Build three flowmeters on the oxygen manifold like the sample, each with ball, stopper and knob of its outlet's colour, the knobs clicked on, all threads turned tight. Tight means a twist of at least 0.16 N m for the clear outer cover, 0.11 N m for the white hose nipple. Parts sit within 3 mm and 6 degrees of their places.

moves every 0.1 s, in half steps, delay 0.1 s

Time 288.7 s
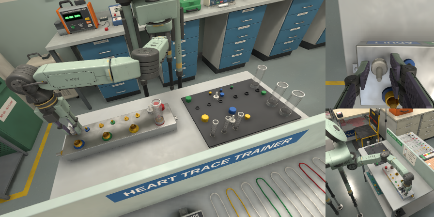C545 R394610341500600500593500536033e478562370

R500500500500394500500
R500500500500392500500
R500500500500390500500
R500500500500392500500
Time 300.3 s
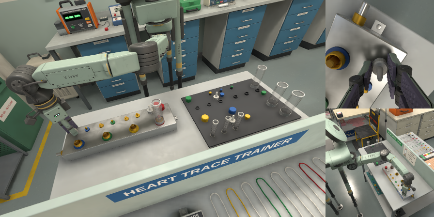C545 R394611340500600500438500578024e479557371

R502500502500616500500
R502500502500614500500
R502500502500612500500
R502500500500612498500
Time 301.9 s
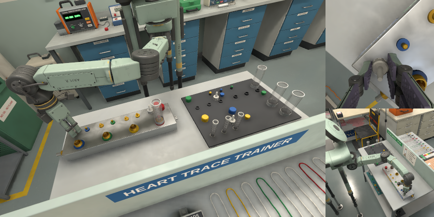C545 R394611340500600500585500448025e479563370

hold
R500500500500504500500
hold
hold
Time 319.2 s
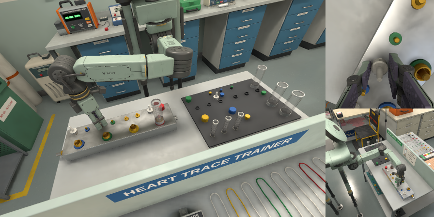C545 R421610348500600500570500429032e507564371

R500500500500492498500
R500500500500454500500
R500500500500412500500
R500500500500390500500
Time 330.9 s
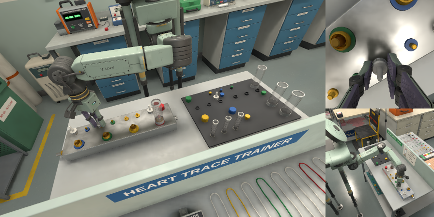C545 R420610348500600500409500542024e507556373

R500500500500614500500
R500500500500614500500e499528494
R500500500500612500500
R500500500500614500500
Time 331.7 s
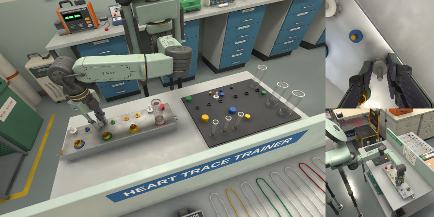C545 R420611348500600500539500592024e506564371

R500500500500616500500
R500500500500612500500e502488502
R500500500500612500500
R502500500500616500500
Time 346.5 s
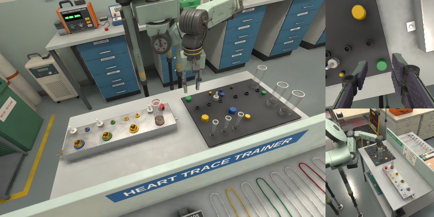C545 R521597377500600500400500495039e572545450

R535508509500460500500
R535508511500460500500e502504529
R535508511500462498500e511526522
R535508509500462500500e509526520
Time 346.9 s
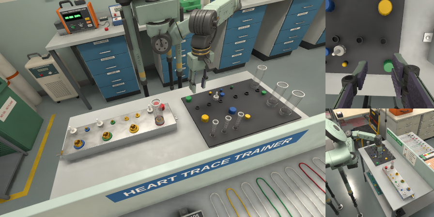C545 R528599380500600500406500466039e572544458

R535510509500460500500e502510525
R537508512500460500500e497498530
R535508511500460500500
R537508510500460500500
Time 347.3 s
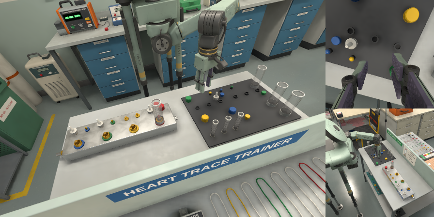C545 R536600382500600500419500441039e573547463

R535508509500460498500
R535508509500460498500
R535508511500460500500
R535510511500460500500
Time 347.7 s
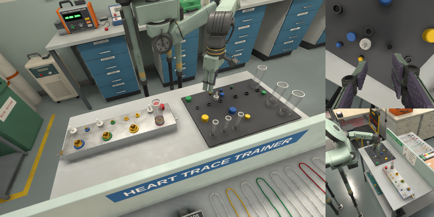C545 R543602384500600500440500420039e572545469

R535510511500460500500
R531514509500466500500e504518515
R527518506500470500500e513538510
R517522505500480500500e511534506
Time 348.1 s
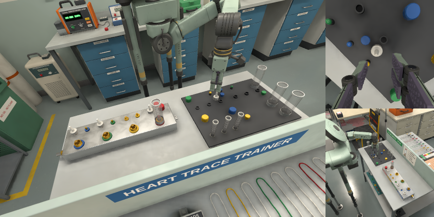C545 R550605386500600500463500407039e572546473

R510520503500490500500e506518503
R502512502
R500504500
hold
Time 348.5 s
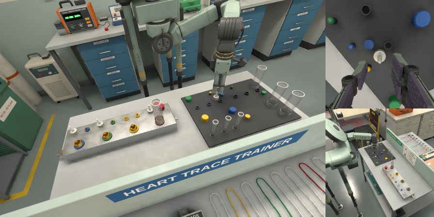C545 R552608387500600500470500405039e573551474

hold
R500522500
R502544500
R502550500
R500544500
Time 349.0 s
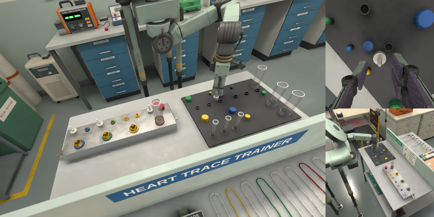C545 R552613386500600500470500405039e574553474

R498530500
R500518500
hold
R500502500500498500500
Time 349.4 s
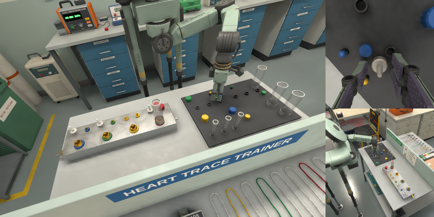C545 R552619386500600500470500405039e575556474

hold
R500500500500500500478
hold
hold
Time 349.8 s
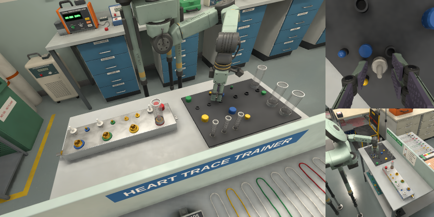C545 R552620386500600500470500404039e575556474

hold
hold
hold
hold
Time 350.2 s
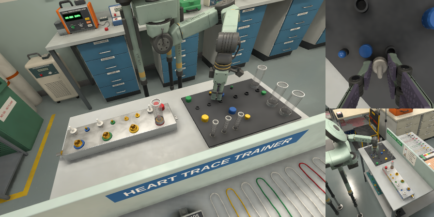C545 R552620387500600500470500405025e575556474

hold
R500500500500500500490
hold
hold
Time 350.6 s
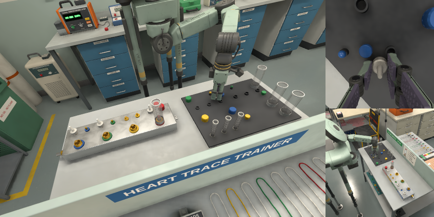C545 R552620387500600500470500405024e575556474

hold
hold
R494488497
R484476496
R463462488
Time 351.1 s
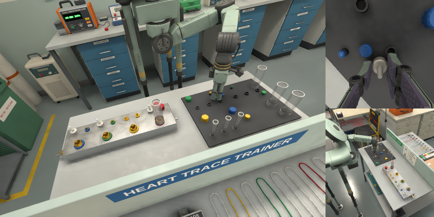C545 R551619386500600500470500405024e575555474

R440452483500502500500
R417450475500504500500
R403454471500504500500
R396454468500504500500e497484417
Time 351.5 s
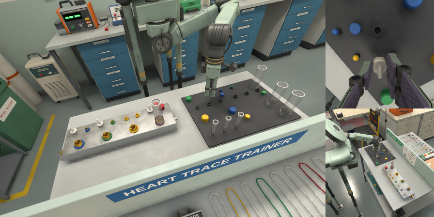C545 R540610383500600500469500405024e574549467

R395454470500504502500e498502409
R397456470500504502500e488490407
R401456471502504502500e482486404
R398456468500504502500e477494397
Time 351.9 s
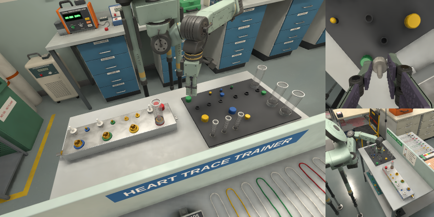C545 R518600376501600500466500406024e572545449

R398456468500504502500e466482402
R399456470500504500500e459482401
R399456470500504500500e453490398
R398464468500504502500e444486404
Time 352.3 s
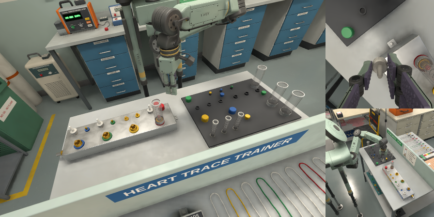C545 R497591370501600500464500407024e565542428

R400476468500504502500e438480416
R397496470e437504407
R397518470498504500500e435518407
R400536468500504500500e432514419
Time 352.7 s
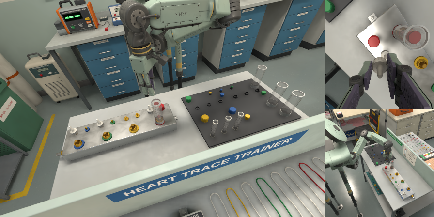C545 R475585364500600500461501408024e553540408

R400542468500504502500e428506430
R407544472498504502500e430508439
R419546475498504502500
R446538484
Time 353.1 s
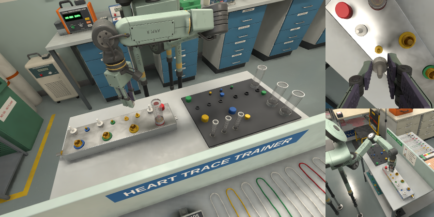C545 R455594357501600501458501409024e537542392

R469528489
R491514495
R498506498
hold
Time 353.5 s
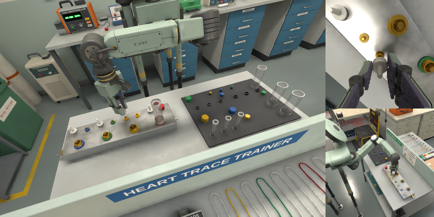C545 R447600355500600500458500409024e531544387

hold
R502518500
R502534500500504500500
R502534500500516500500
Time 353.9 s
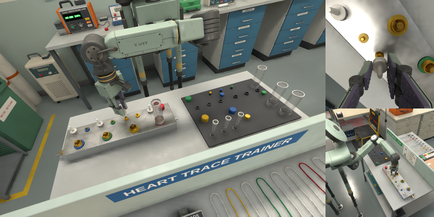C545 R447600355500600500458500409024e532544386

R500522500500530500500
R500512500500536500500
R500510500500538500500
R500506500498538500500
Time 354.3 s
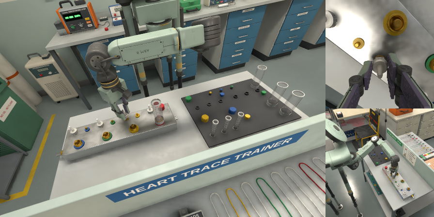C545 R447606355500600500442500419024e532548385

R500504500500538500500
R500504500500538500500
R500506500500538500500
R500506500500538500500e501518494
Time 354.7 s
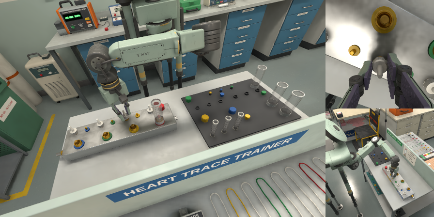C545 R447608355500600500422500438024e532551384

R500504500500536500500
R500504500500522500500
hold
hold
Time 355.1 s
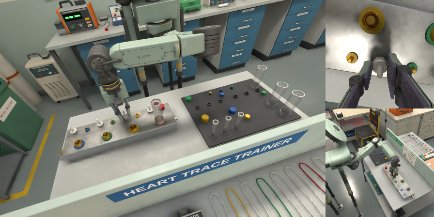C545 R447608355500600500409500458024e533554383

R500504500500544500500
R500504500500588500500
R500504500500608500500
R500504500500608500500e498536490
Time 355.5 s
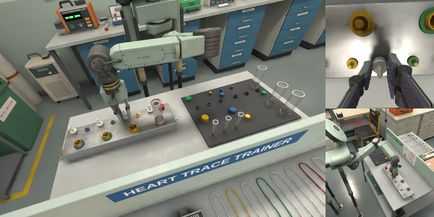C545 R447608355500600500403500478024e533556383

R500504500500608500500
R502502500500610500500
R502502500500608500500e502502500
R502502500500610500500e500492502
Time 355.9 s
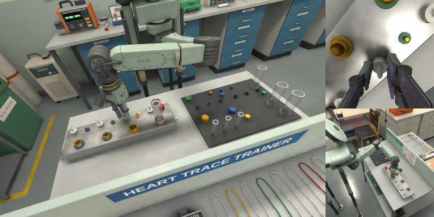C545 R447608355500600500420500560024e532562381

R502502500500610500500
R502502500500608500500
R502502500500610500500e502492502
R502502500500610500500
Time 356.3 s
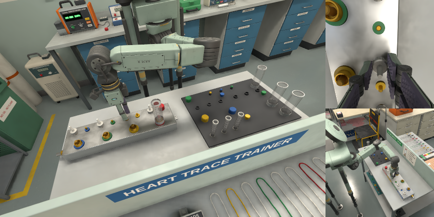C545 R447608355500600500486500599024e532563381

R502502500498608500500
R502502500500610500500e500512498
R502502500500610500500e501486504
R502502500498612500500
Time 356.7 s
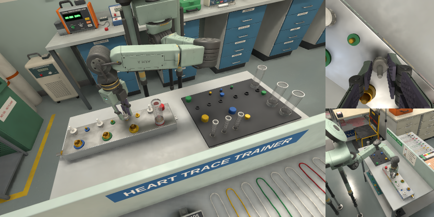C545 R447608355500600500560500580024e532563381

R502502500500608500500
R502502498500608500500e500500500
R502502498500610500500e503488505
R502500498500608500500
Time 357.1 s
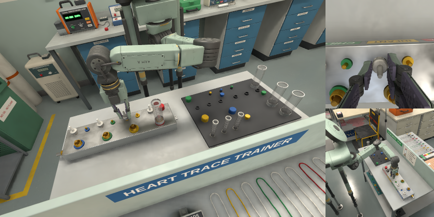C545 R447608355500600500599500513024e532562381

R502500498500610500500
R500500498500600500500
R500500498500566500500
hold
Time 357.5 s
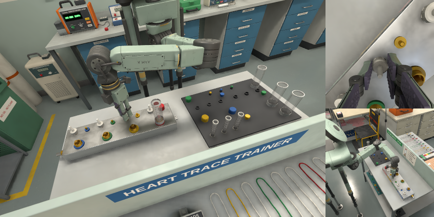C545 R447608355500600500580500440024e532564380

R500500498500504500500
hold
R500500498500500500510
R500500498500498500509
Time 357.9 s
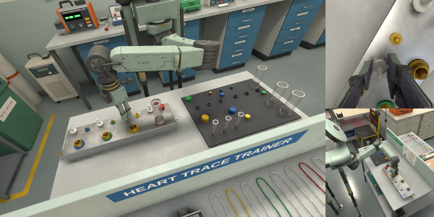C545 R447608355500600500573500431024e532564380

hold
hold
R500500502500492500500
R500502502500456500500
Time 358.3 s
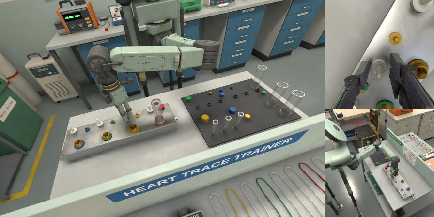C545 R447608355500600500573500432033e532564380

R500502500500414500500
R500500500500392500500
R500500500500386500500
R500502500500386500500
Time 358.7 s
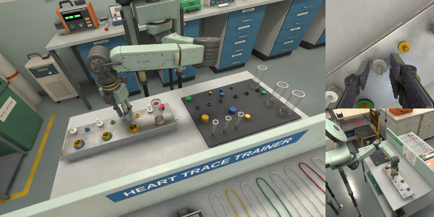C545 R447609355500600500597500477033e532561381

R500502498500386500500
R500500500498386500500
R500500500500386500500
R500500500500386502500
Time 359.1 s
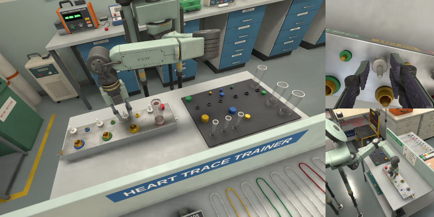C545 R447609355501600500584500555033e532555383

R500502500500386502500
R500502500500386500500
R500500500500384500500e497484504
R500500500500388500500e500500500
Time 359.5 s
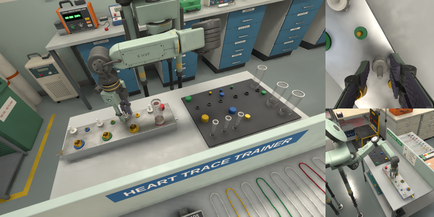C545 R447609355500600500516500599033e532548385

R502502500500384500500e500500500
R500502500500386500500e500506498
R500500500500388500500
R500502500500388500500e500500500
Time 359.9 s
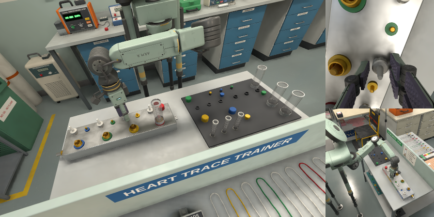C545 R447609355500600500439500579033e532548385

R500500500500386500500e502506498
R500502500500388500500
R500502500500386500500e500502500
R500500500500386500500e502502500
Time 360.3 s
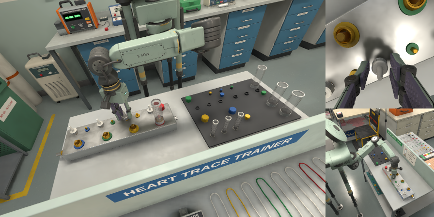C545 R447610355500600500400500509033e532548385

R500502500500386500500e500498500
R500500500500388500500e500504498
R500502502500396500500
R500502500500432500500
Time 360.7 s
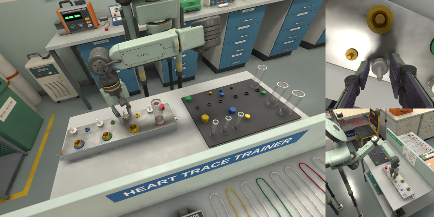C545 R447610355500600500419500441033e532548385

R500500500500474500500
hold
R500500500500500500484
hold
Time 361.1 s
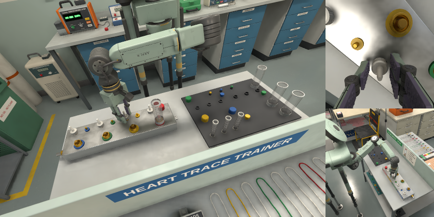C545 R447610355500600500449500414033e532547386

hold
hold
hold
hold
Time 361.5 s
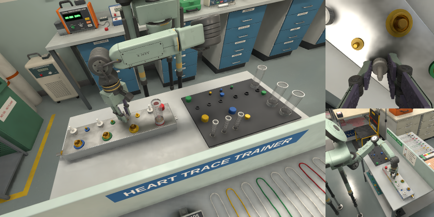C545 R447610355500600500449500414025e532547386

hold
R500500498500500500490
R500500498500508500500
R500500498500546500500
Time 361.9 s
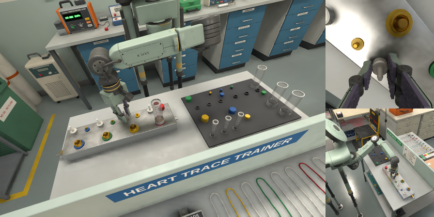C545 R447610355500600500448500414024e532547386

R500500498500588500500e504534488
R500500500500610500500
R500500500500614500500
R500500500500614500500
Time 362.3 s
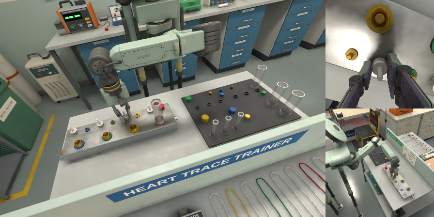C545 R447610355500600500413500451024e533552384

R500500500500612500500
R500500500500614500500
R500500500500614500500e499534492
R500500500500614500500
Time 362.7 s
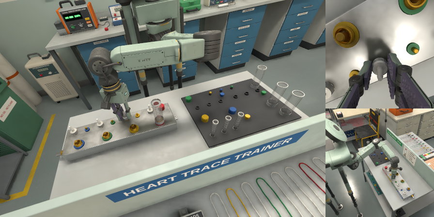C545 R447610355500600500405500530024e533558382

R500500500500614500500
R500500500500614500500
R500500500500616500500e500498500
R500500500500614500500
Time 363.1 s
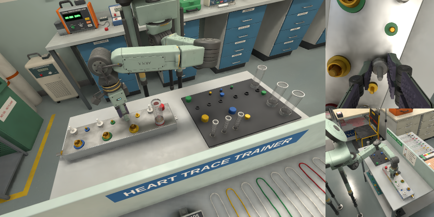C545 R447610355500600500457500590024e532564381

R500500500500614500500
R500500500500612500500e498508498
R500500500500616500500e501482504
R500500500500612500500
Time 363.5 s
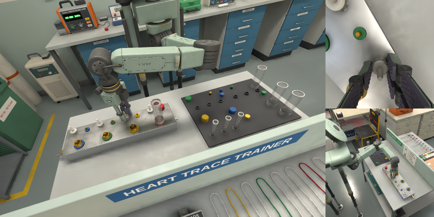C545 R447610355500600500537500593024e532564381

R502500500500614500500
R502500500500614500500e500512498
R502500500500616500500e500490502
R500500500500614500500
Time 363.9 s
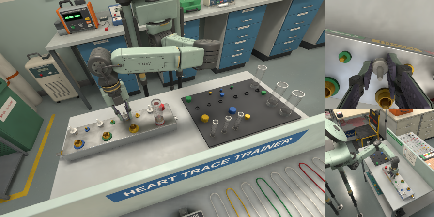C545 R447610355500600500593500537024e532564381

R502500500500614500500
R502500500500614500500e504496503
R502500500500608500500e501484504
R502500500500568500500
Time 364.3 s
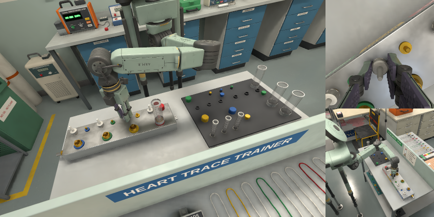C545 R447610355500600500590500456024e532564381

R502500500500526500500
hold
hold
R502500500500500500510
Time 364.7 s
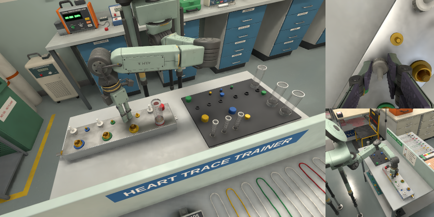C545 R447610355500600500573500431024e532563381

R502500500500498500509
R502500500500498500500
hold
R498500500500492500500
